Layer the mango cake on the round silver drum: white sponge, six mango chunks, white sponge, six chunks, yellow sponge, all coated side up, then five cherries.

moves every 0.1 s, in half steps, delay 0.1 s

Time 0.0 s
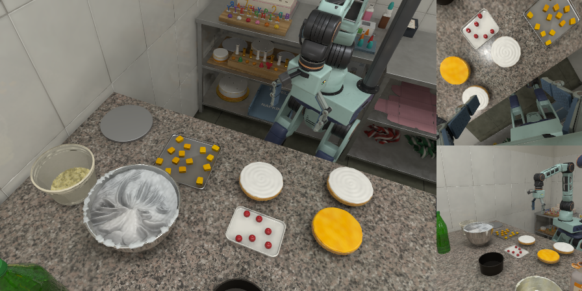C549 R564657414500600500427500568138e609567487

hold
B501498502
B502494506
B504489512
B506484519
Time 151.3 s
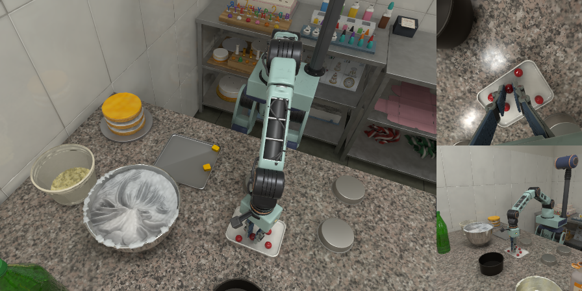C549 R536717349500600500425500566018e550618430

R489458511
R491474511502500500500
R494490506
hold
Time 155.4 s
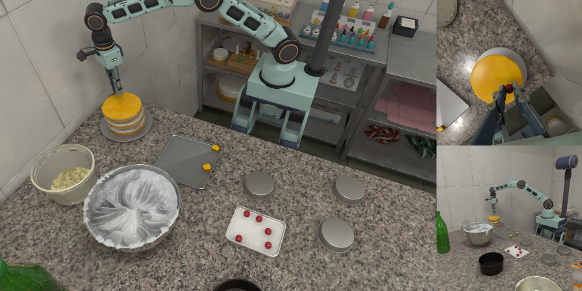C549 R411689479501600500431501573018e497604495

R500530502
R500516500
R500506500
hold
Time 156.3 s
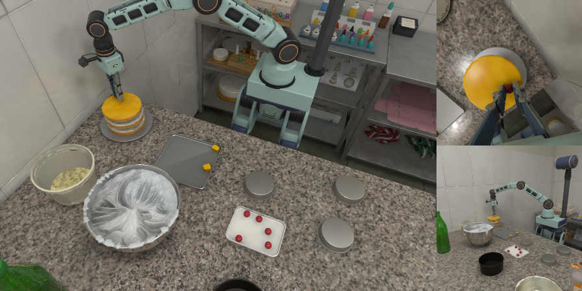C549 R411695479500600500431500573021e495606495

hold
R500494500
R500482500
R504468496
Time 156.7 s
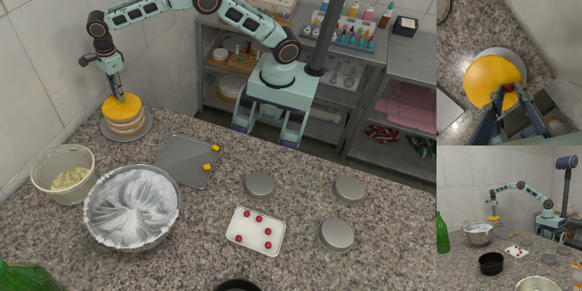C549 R411694479500600500431500573028e495606495

R509456489
R523454479
R538462466500498500500
R555478449
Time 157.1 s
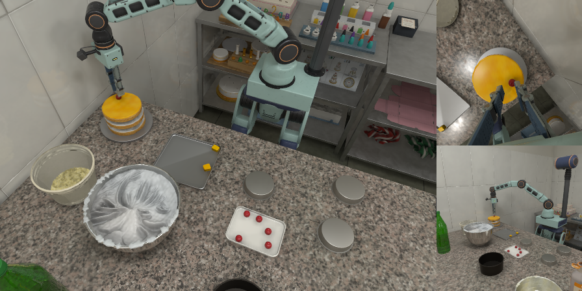C549 R414686477500600500431500573028e499602494

R568498436500498500500
R578510427500496498504
R582514425500496498500
R582516425
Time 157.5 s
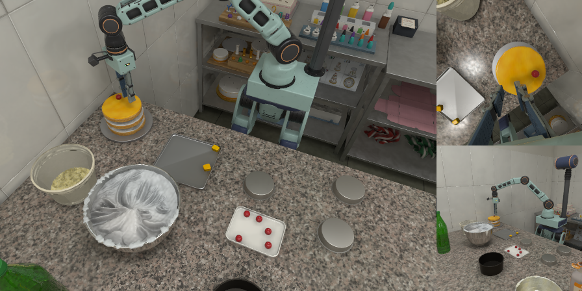C549 R428684464500600500430500571028e509592490

R582516425500498500500e541472483
R580514427500496500500
R582516427500496498500
R581516423500496498500
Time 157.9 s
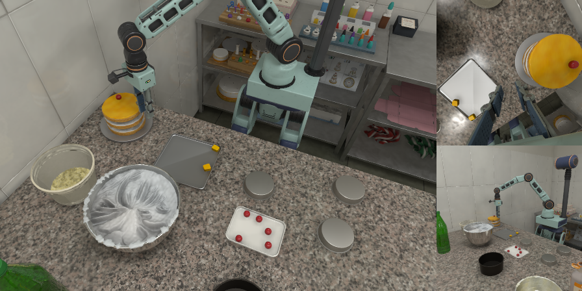C549 R446688448499600500428499570032e519586485

R580516425
R580516427500498498500
R580514427500498498500
R582516425500496500500
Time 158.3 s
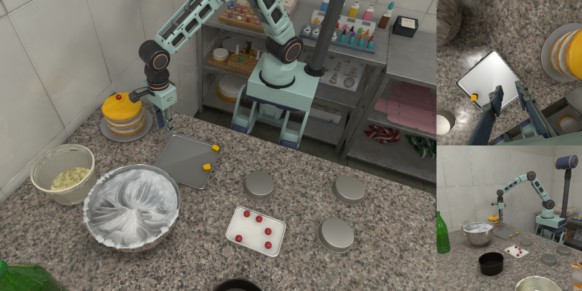C549 R464691431500600500427500568032e526583480

R582516425
R582516425498496500500
R580516425
R580516427500498498500
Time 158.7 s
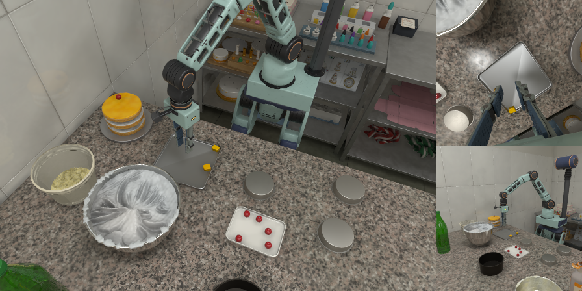C549 R482695415499600500425500566032e532582473

R580516425500496498500
R582516425
R582516425498498500500
R582516425500496500500
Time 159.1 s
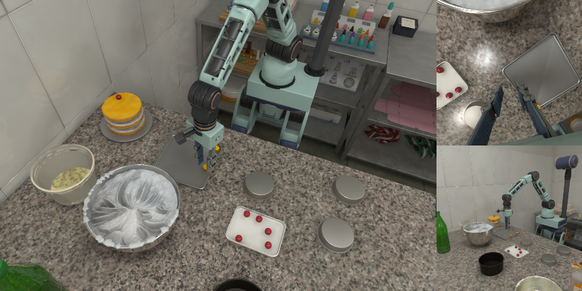C549 R500698399500600500424500565032e537585465

R580516425500496500500
R580516425
R582516425498498500500
R580516425498496500500
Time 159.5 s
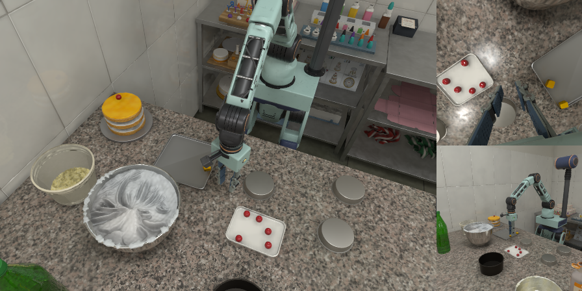C549 R518702382500600501422500563032e543590455

R580516425
R578516427500498500500
R578518429500496500500
R566520438
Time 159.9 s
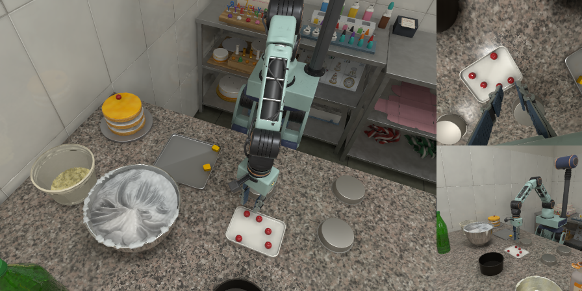C549 R536705366500600501421499561032e550598444

R553522451
R534518468498498498500
R519514483
R508508494
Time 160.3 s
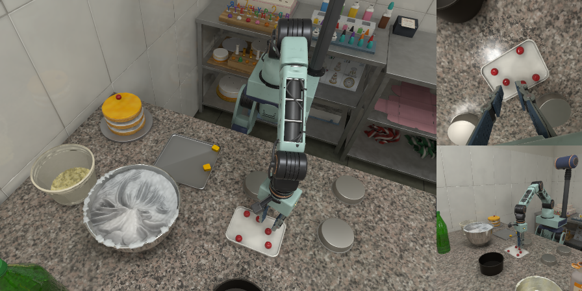C549 R548710355500600501420499560032e555606436

R502504498498500500500
hold
hold
R500510500
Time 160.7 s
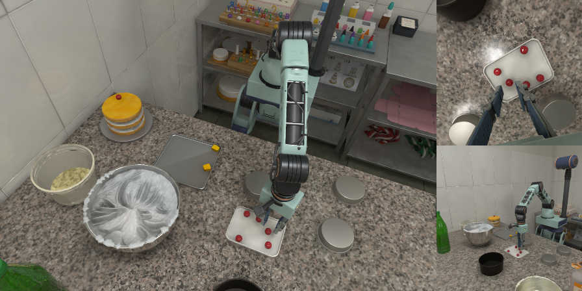C549 R549711355500600500420500560032e555607435

R500522498
R500534498
R498538498
R500534500
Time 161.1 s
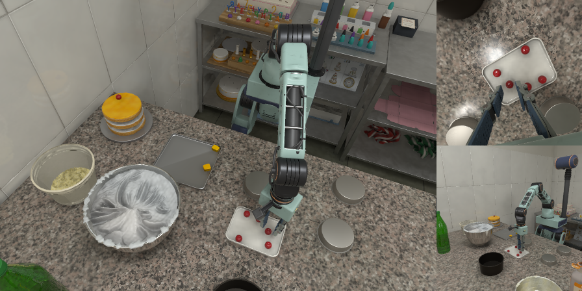C549 R549715354500600500420500560032e555609434

R500522502
R500510500e492504498
hold
R500500500
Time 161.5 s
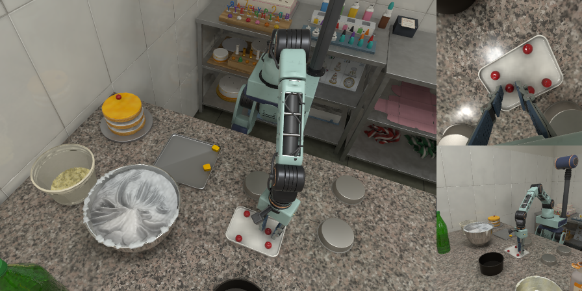C549 R549720354500600500420500560032e554611433

hold
R500500500500500500485
hold
hold
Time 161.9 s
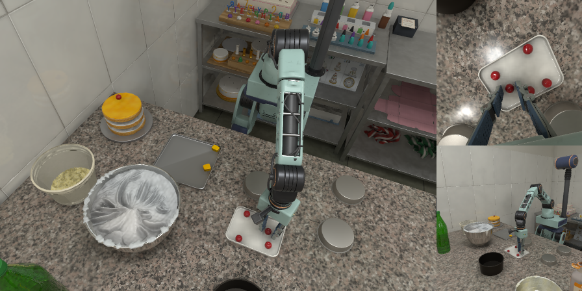C549 R549721354500600500420500560030e554611433

hold
hold
hold
R500494500
R500482500
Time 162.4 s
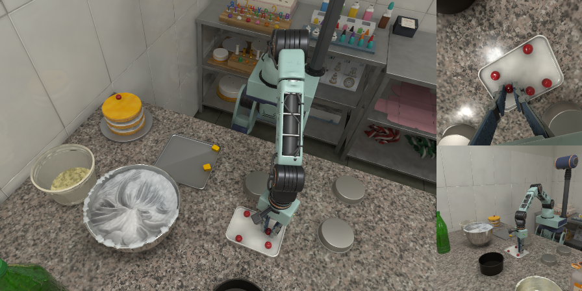C549 R549721354500600500420500560018e554612433

R496468502
R492454506
R489454511
R489466511
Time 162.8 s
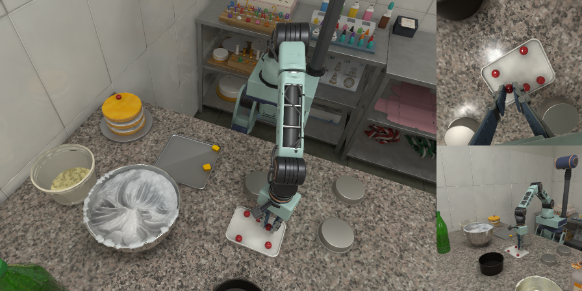C549 R548713355500600500420500560018e554608435

R493482508
R496492502
hold
hold
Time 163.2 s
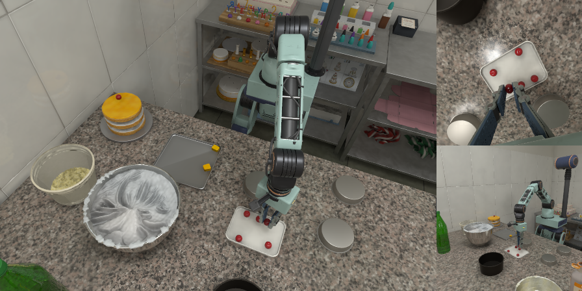C549 R546709356500600500420500560018e553605437

hold
hold
R489498511
R471494524
R449490543500502500500
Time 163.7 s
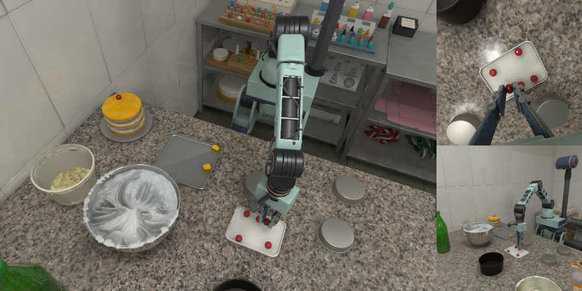C549 R546709357500600500420500559018e553604438

R431486556
R420484565
R416484567500502500500
R414486571
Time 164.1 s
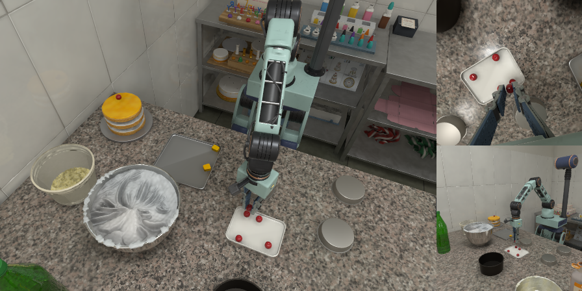C549 R531706368500600499420500560018e546597445

R416484569502502500500
R416484569
R416484569
R416484569500502500500
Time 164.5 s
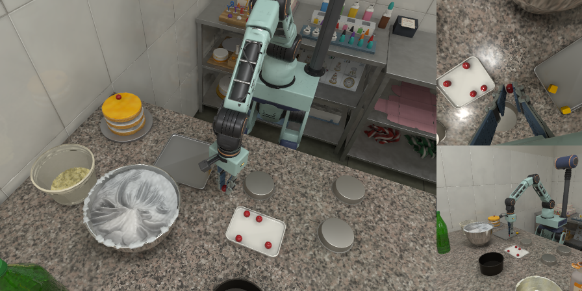C549 R512703384500600500421500561018e539590456

R416486569
R414486569
R416486569502502500500
R416484569
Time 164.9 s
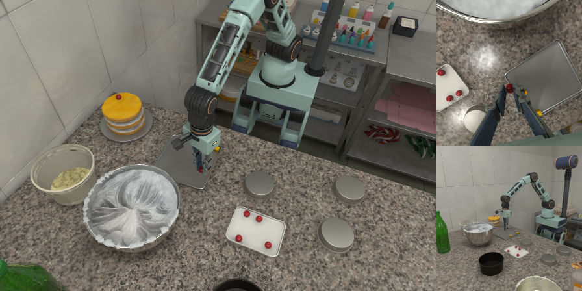C549 R493700399500600499422501562018e533587464

R416484569
R416484569500502502500
R412484569
R414486569502502500500
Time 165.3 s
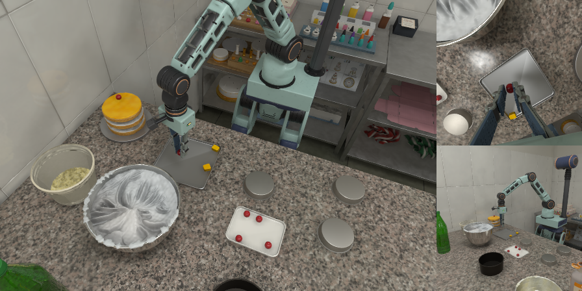C549 R475696414500600500422500563018e527586472

R416488569
R416486569500502500500
R416484569e462514532
R414486569
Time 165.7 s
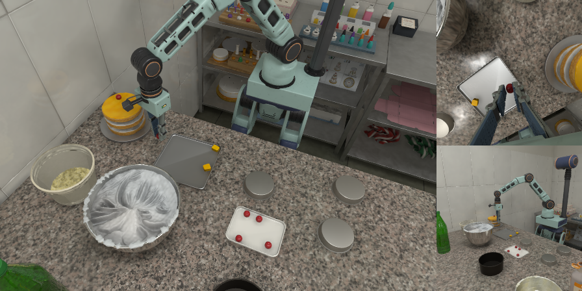C549 R455693429500600500423500564018e520588477

R414486569500502502500
R416486569
R414484569
R414486569502502500500
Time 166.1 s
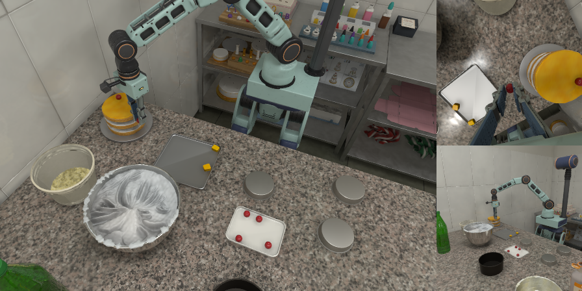C549 R436689445500600500424500565018e510593483

R416486569
R416486567500502502500
R418490565
R433504554
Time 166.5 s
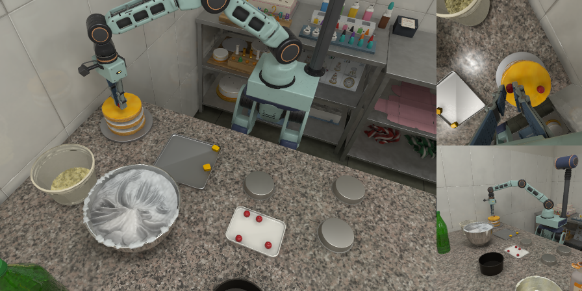C549 R417686460500600500425500566018e499603488

R450520539
R471534522
R488540507
R498532502
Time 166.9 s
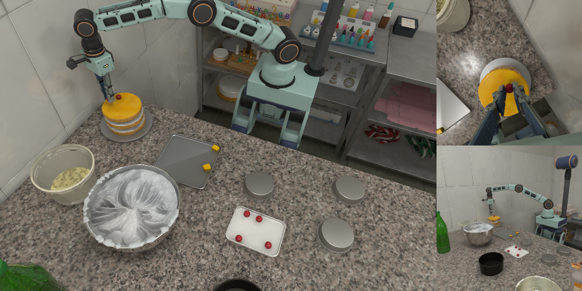C549 R406690469500600500425500566018e491615491

R500518500
R500506500500502500500
hold
hold
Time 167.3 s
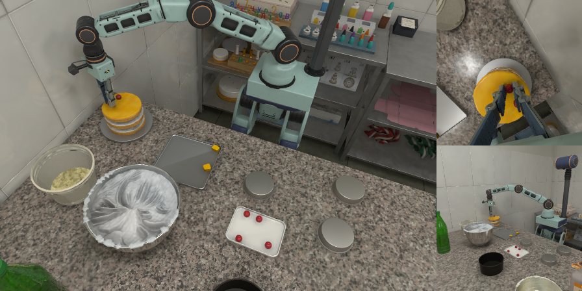C549 R406694469500600500425500566018e490616491

R500500500500500500510
hold
hold
hold
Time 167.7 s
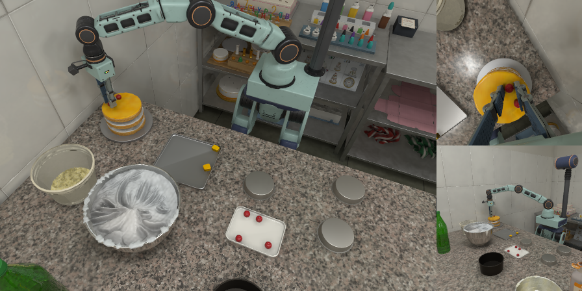C549 R406694469500600500425500567028e490616491

R500498500
R500488500
R502476500
R508462494
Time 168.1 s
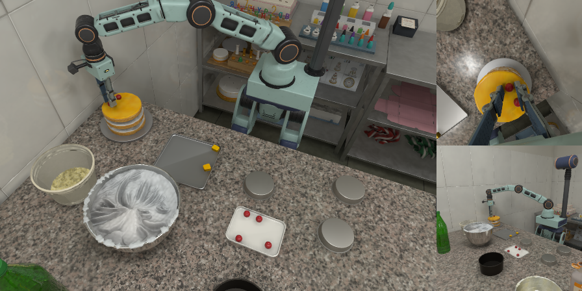C549 R406693469500600500425500567028e490616491

R515454487500498500500
R532458474
R550470461500496500500
R567488448500494500500
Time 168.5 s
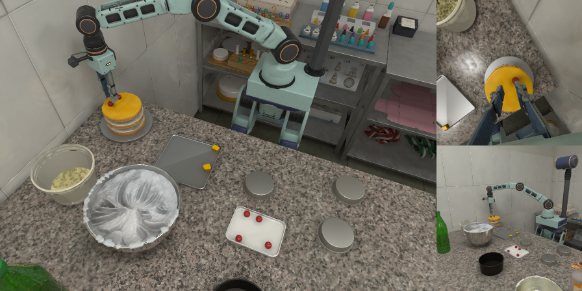C549 R411684465500600500425500566028e494610490

R578506439500494500505
R584516433500494500500
R586516433500494500500
R586516435500494498500
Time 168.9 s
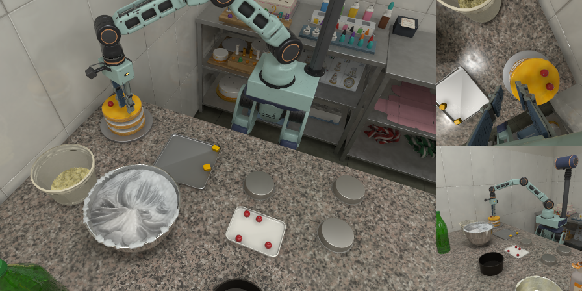C549 R428685452499600500422499562033e506596486

R588516433500494498500
R586518433500494500500
R584516435500494500500
R586516435500494498500
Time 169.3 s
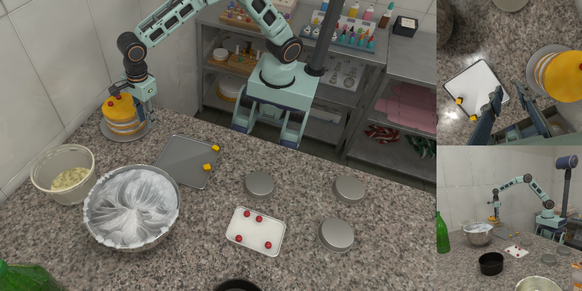C549 R448689437499600500419499558033e516589482

R586518433500492498500
R586518433500492498500e527490482
R586518433500494498500e525492480
R584516435500494500500e527494476
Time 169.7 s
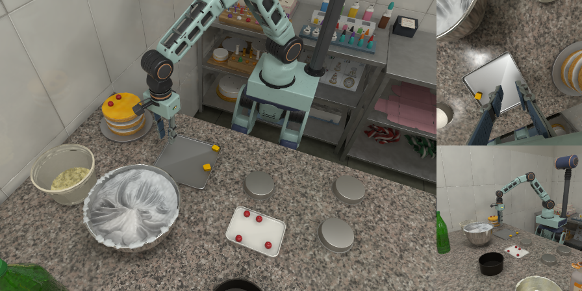C549 R467693423500600500416500554033e524585477

R586516433500494500500
R588518433500494498500
R586518433500494498500
R586518433500494500500
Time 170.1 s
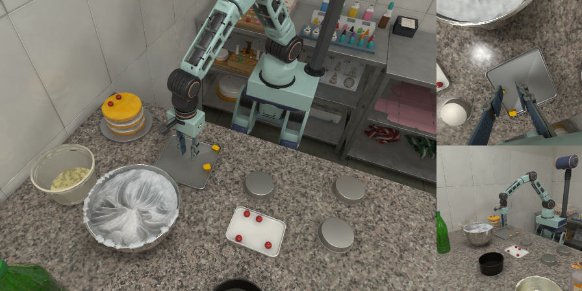C549 R486697408500600501413500550033e530585471

R586518433498494500500
R586518435498492500500
R584518435500492500500
R586518433500494498500
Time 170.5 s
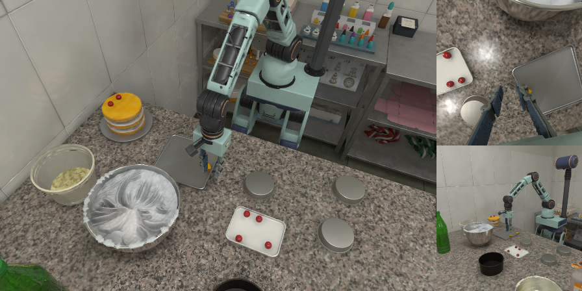C549 R505701394499600500411499545033e536586463

R584516433500494498500
R584518435500494500500
R584518435498494500500
R582518437498494500500
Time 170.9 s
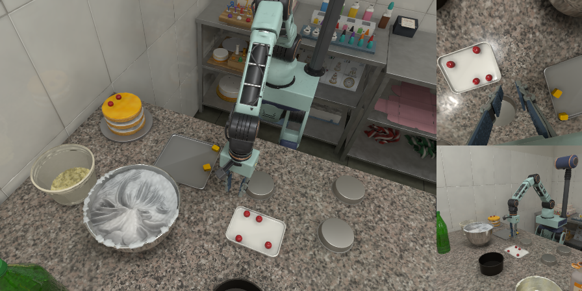C549 R524705379500600501409499541033e542591454

R578520439498494500500
R565522448
R546520463500496500500
R527516478
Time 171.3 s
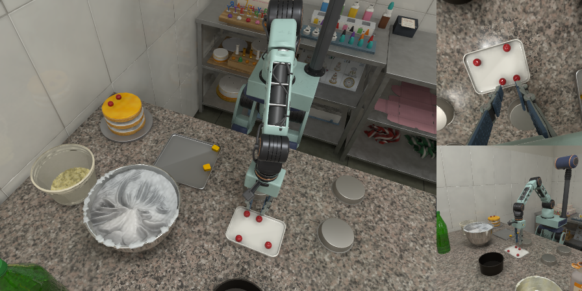C549 R540709367499600501407499538033e548597444

R513512489
R504506498
R500502500
hold
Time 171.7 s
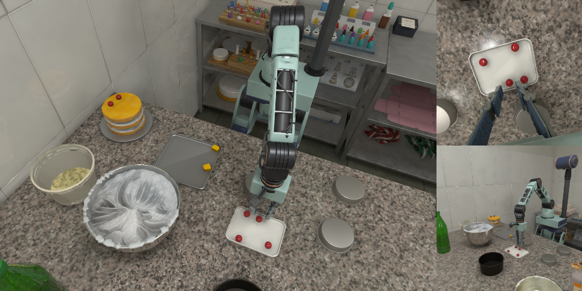C549 R543712365499600501407499537033e550600441

hold
R500510500
R500520500498500498500
R498532500
R498538500
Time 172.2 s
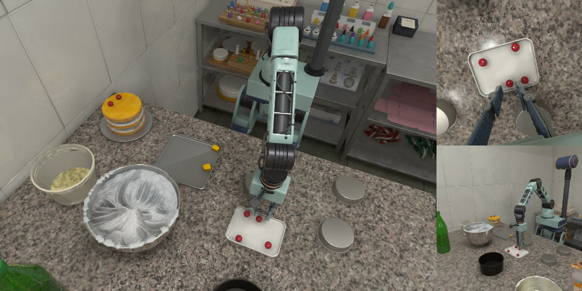C549 R543714365500600500407500537033e549601441

R500532500
R500522500
hold
R500502500
